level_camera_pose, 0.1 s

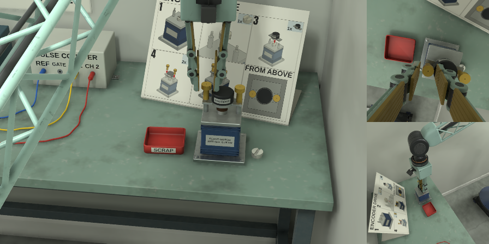R 54 710 1232, 0 100 0, 100 0 -3, 33. Base. Camera 909, 0 56 83, 100 0 0
R514677558500600500600500497033 B500500500

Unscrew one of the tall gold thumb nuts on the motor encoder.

R514677558500600500600500490033
